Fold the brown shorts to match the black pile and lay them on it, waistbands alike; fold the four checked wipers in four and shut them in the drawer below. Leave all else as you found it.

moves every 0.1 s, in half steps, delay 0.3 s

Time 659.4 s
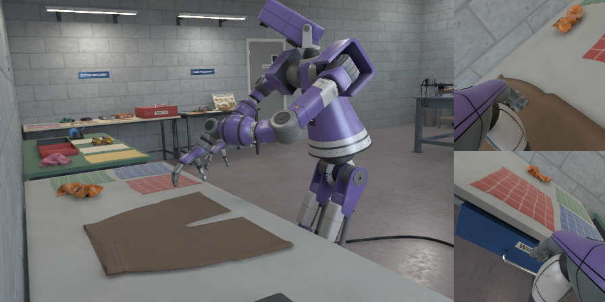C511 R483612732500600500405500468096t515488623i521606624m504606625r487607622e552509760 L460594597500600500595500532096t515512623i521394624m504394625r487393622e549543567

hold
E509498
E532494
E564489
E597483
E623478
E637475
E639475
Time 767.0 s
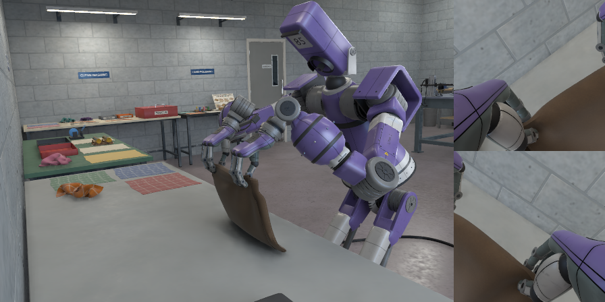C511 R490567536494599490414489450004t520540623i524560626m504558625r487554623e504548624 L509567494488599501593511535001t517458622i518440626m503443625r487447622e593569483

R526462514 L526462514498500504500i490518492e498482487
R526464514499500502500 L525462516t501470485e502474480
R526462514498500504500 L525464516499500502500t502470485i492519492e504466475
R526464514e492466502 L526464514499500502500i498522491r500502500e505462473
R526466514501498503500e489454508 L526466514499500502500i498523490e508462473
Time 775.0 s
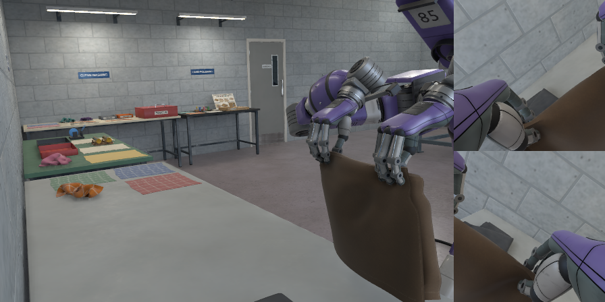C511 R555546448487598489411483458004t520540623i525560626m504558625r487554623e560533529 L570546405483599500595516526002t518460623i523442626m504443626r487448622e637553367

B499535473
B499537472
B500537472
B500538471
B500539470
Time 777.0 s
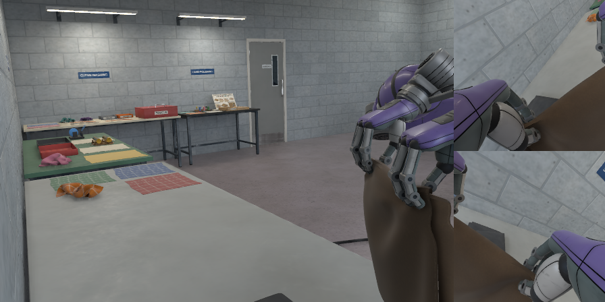C511 R569546422483598495401483498004t519540623i525560626m505558626r487554623e606533494 L565546376485599507598516485002t519460623i523442626m504443625r487449622e612553315

Rt501529485 B500520485
B500517487
B499514489
B499512491
B500508494
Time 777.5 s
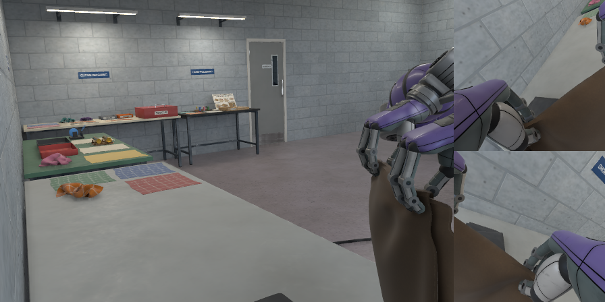C511 R570546417483598496401483504004t519540623i525560626m505558626r487554623e611533487 L564546372485599508596516479002t519460623i523442626m504443625r487449622e606553308

B500505496
hold
B500502499
B500504498
B501506495
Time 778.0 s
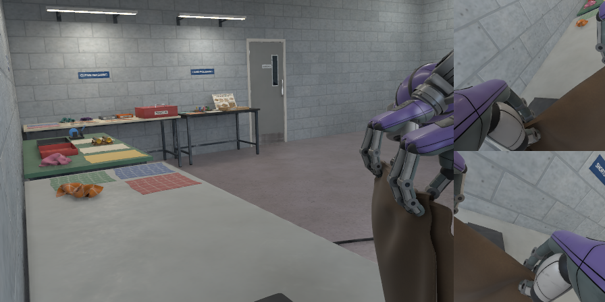C511 R571546416483598497402483507004t519540623i525560626m505558626r487554623e613533485 L563546370485599509596516477002t519460623i523442626m504443625r487449622e604553306

B501509492
B501513490
B501516488
B502518486
B502520484
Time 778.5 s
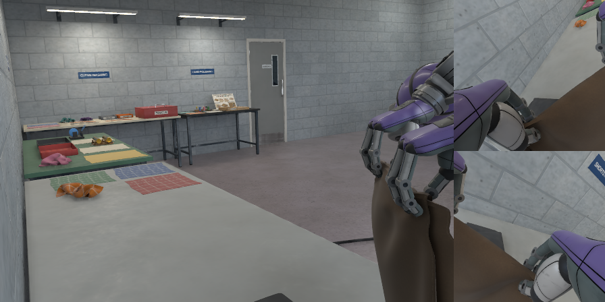C511 R571546415483598497402483508004t519540623i525560626m505558626r487554623e615533482 L562546370486599509595516475002t519460623i523442626m504443625r487449622e601553304

B502523482
B502525481
B503528478
B503530476
B503532475
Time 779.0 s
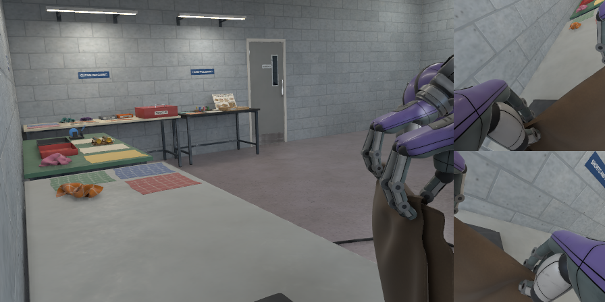C511 R570546411483598498402483514004t519540623i525560626m505558626r487554623e618533476 L559546367486599510594516469002t519460623i523442626m504443625r487449622e594553298

B504533474
B504534473
B504536472
L500500500 B504538471
B504538470
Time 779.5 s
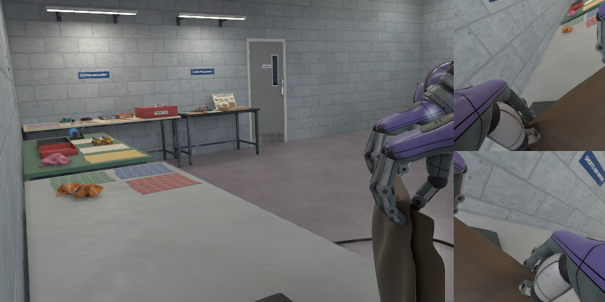C511 R569546405483598499404483523004t518540623i525560626m505558626r487554623e623533465 L553546362487599511590516461002t519460623i523442626m504443625r487449622e581553290

B504538470
B504539470
B504540469
B505540468
B505540469
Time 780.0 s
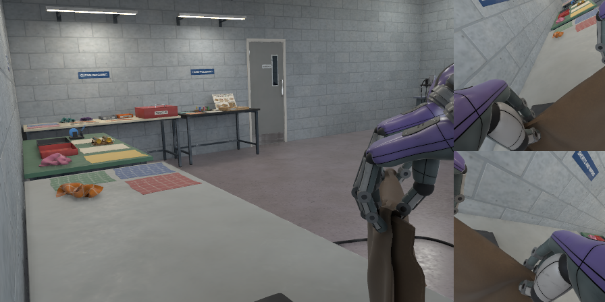C511 R566546398483598501407483534004t518540623i525560626m505558626r487554623e626533451 L546546357488599512586516451002t519460623i523442626m504443625r487449622e566553283

B504539470
B504538470
B504537471
B504535472
B504534473
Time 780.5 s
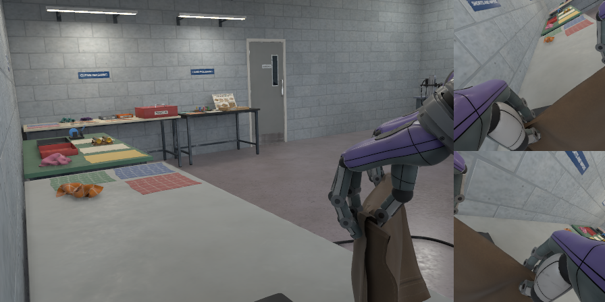C511 R563546392483598503412483544004t518540623i525560626m505559626r487554623e629533437 L538546353490599513579516441002t520460623i523442626m504443625r487449622e549553277

B503533474
B503531476
Ri495479491 B503529477
B503527479
B502525481
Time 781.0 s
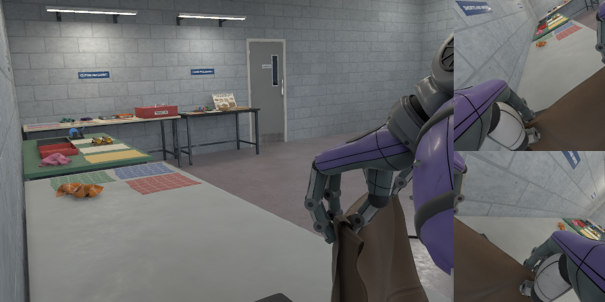C511 R559546386483598505417483553004t517540623i525560626m505559626r487554623e630533425 L530546351491599514573516433002t520460623i523442626m504444625r487449622e534553274

B502522483
Ri496478491 B502519484
B502517486
Rm500488494 B501514489
Rt503530485 B501512491
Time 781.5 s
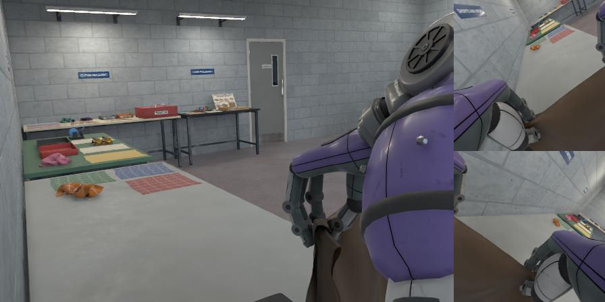C511 R556546382484598506421483559004t517540623i524560626m505559626r487554623e629533416 L525546349492599515567516428002t520460623i523442626m504444625r487449622e523553272

Rr501497499 B501509493
B500506496
hold
hold
hold
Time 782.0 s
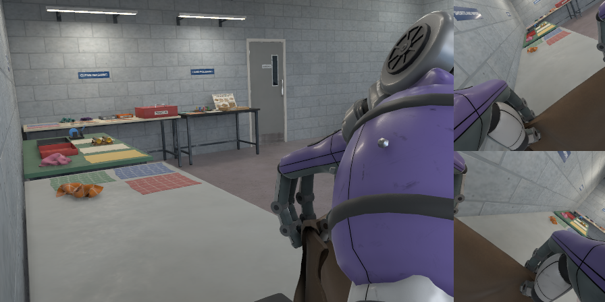C511 R554546381484598507423483562004t516540623i522559626m504558626r487554623e629533412 L522546348493599515565516426002t520460623i523442626m504444625r487449622e518553272

Rm501487494
hold
hold
hold
hold
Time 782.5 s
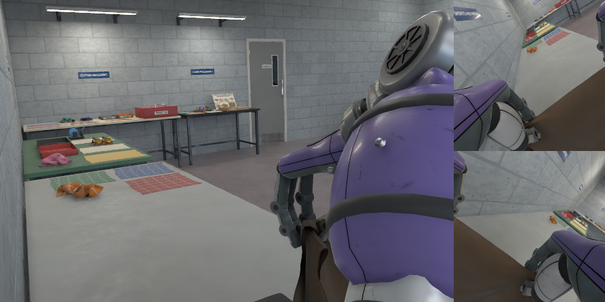C511 R555546381484598507423483562004t516540623i522559626m504558626r487554623e629533412 L522546348493599515565516425002t520460623i523442626m504444625r487449622e518553272

hold
hold
hold
hold
hold
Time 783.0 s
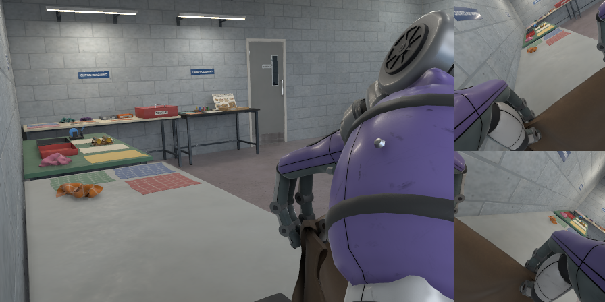C511 R555546380484598507423483562004t516540623i522559626m505558626r487554623e629533412 L522546348493599515565516425002t520460623i523442626m504444625r487449622e518553272

hold
hold
hold
hold
hold
hold
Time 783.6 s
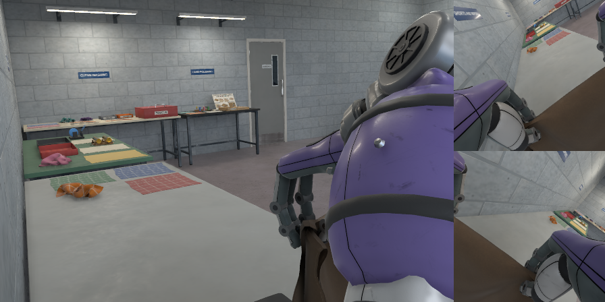C511 R555546380484598507423483562004t516540623i522559626m505558626r487554623e629533412 L522546348493599515565516425002t520460623i523442626m504444625r487449622e518553272

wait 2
R498498486500504500500e486484496 L493498493500504500500
R495498470500506500500e475470493 L485496486500508500500e494488466
R493496456500510500500e463462488 L476496479500510500500e492480446
R493496447500512500500e450456480 L470496475500514500500e495484443
R491496447500514500500e445456474 L469496477500516500500
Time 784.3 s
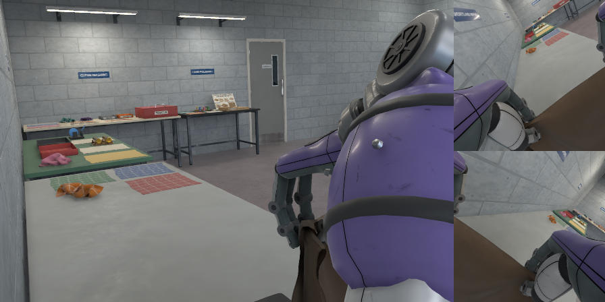C511 R554546378484598507425483564004t516539623i522559626m505558626r487554623e626530412 L521546347494599516563516424002t520460623i523442626m504444625r487449622e518552268

R489496448500516500500e442454468 L469496480503518500500
R489496457500516500500e450456467 L470496484503518500500
R490498464500516500500e458456468 L473498484500518500500
R492498470500516500500e466456471 L477498489500518500500
R493498477500516500500e473456473 L482500492501518501500
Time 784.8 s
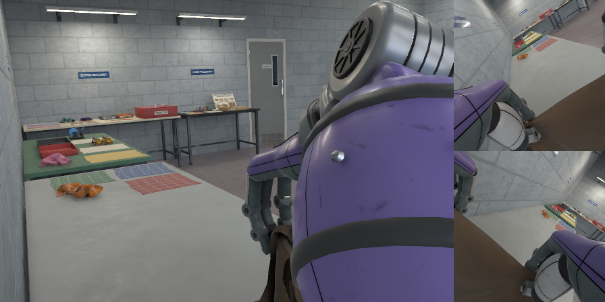C511 R551545364485598510434483573004t516539623i522559626m505558626r487554623e612518405 L512545341496598517550517415001t520460623i523442626m504444625r487449622e518550256

R493500483500516500500e479462479 L486500493501516501500
R493502493500514500500e487470482 L489500496500514500500e503512500
R494514502e499478493 L493514504500510500500e505518506
R494526508e508484503 L494530511
R493536514e511484504 L492538515
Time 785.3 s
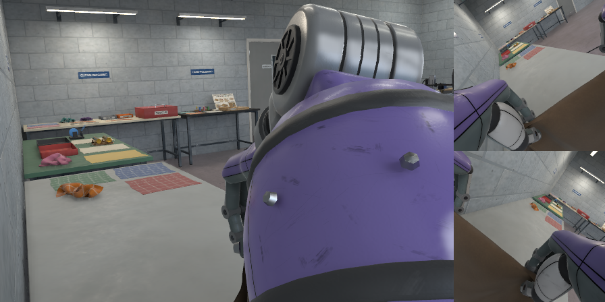C511 R549545359486598512446483582004t515539623i522559626m505559626r487554623e606507398 L508545339498598518536517408001t520460623i523442626m504444625r487449622e518551252

R492538518e512484505 L492538518
R490532522497500500500e515488508 L489532521499500499500
R487526525e514488507 L487528525
R486526526e512486505 L487528528497500500500
R485522529497500500500e512492505 L484524527497498500500
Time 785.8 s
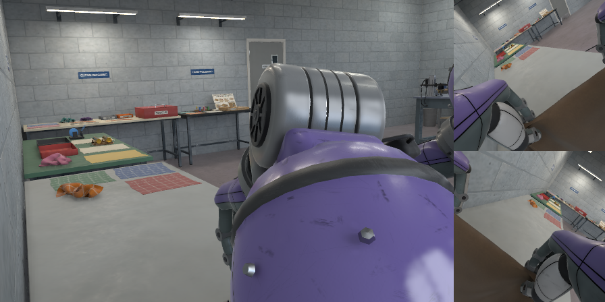C511 R547554363487598511446483583004t515539623i522559626m505559626r487554623e608503399 L505554343499598518534517408001t520460623i523442626m504444625r487449622e520555253

R484522530e511506509 L484522530
R484522530499502499500e508516512 L484522530497500500500
R485524529499502499500 L485524529
R486526526497500500500 L486524526
R486524526 L486524526500500500500
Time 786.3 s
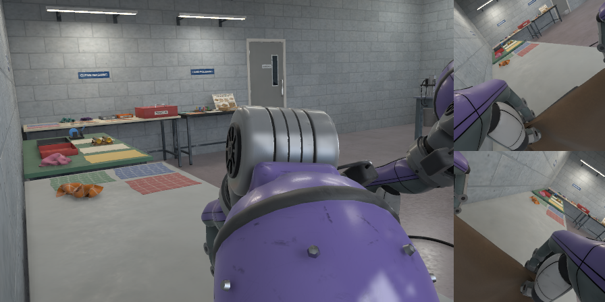C511 R543561370488599510447485583004t515539623i522559626m505559626r487554623e611503401 L501561351500599515535514407001t520460623i523442626m504444625r487449622e520558260

R486526526i498478491 L486524526
R486526526500500500500 L484526525
R486528526r501492496e505528509 L486528526e504506507
R486528526t504532484i490483492 L487528525e506506519
R487526525 L486526523
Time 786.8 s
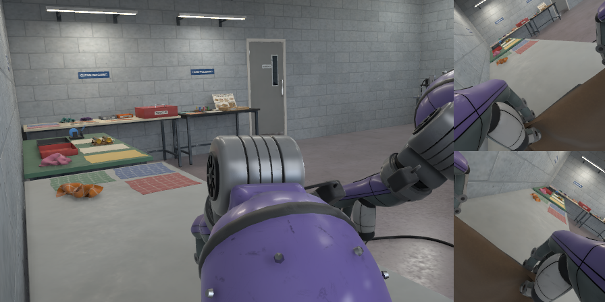C511 R539568378488599508446487583004t516538623i530555625m505559626r487555623e612509403 L497568358500599515535513407001t520460623i523442626m504444625r487449622e521560266

R488526526 L487528525499500499500
R487528525499500501500i494480491 L487528525
R487528525 L486528526
R487528525 L486528526
R487528525500500500500t504533484i490483493m500486494 L487526525
